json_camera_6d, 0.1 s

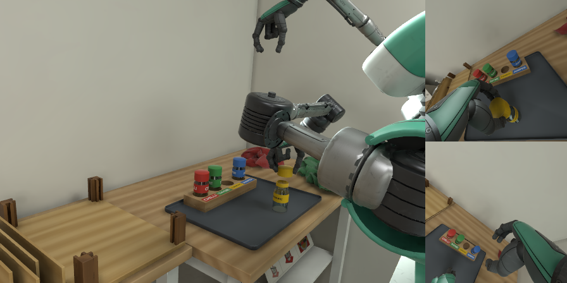R 166 -276 995, -5 97 24, -79 -18 58, 45, tips 16 17 124, 24 77 125, 7 77 125, -10 40 66, -21 39 60. L 219 81 1020, -5 97 25, 94 13 -33, 38, tips 15 -19 124, 24 -72 126, 6 -72 125, -10 -41 57, -21 -40 52. Base. Camera 449, 5 -97 -24
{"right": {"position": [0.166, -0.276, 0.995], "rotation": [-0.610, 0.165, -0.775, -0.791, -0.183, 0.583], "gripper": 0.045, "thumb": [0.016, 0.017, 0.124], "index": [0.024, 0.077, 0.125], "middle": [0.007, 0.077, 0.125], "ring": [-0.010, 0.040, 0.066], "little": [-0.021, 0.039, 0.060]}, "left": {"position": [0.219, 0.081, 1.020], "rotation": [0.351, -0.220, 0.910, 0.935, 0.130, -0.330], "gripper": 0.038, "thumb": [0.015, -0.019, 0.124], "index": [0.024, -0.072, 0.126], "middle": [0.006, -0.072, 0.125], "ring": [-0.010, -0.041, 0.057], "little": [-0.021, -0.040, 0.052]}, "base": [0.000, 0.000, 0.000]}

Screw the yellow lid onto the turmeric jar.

{"right": {"position": [0.166, -0.276, 0.996], "rotation": [-0.609, 0.165, -0.775, -0.792, -0.182, 0.583], "gripper": 0.045, "thumb": [0.016, 0.017, 0.125], "index": [0.024, 0.076, 0.125], "middle": [0.007, 0.076, 0.125], "ring": [-0.010, 0.040, 0.066], "little": [-0.022, 0.039, 0.059]}, "left": {"position": [0.213, 0.093, 1.019], "rotation": [0.238, -0.218, 0.947, 0.970, 0.104, -0.220], "gripper": 0.023, "thumb": [0.018, -0.047, 0.117], "index": [0.022, -0.057, 0.122], "middle": [0.006, -0.058, 0.121], "ring": [-0.011, -0.042, 0.056], "little": [-0.021, -0.041, 0.051]}, "base": [0.000, 0.000, 0.000]}
